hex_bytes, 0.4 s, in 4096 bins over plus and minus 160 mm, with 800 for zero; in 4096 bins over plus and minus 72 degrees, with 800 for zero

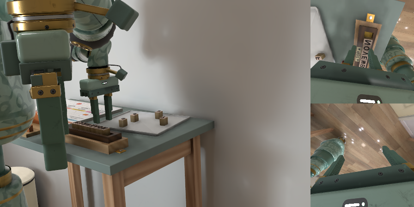R -117 128 413, 0 100 0, 20 0 -98, 110. L -174 285 1113, 1 100 -1, -70 0 -71, 35. Base. Camera 373, -1 22 98, 100 6 0

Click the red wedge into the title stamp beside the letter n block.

80080080080080080000037B5F48197FD7FD9B9AEA800800800
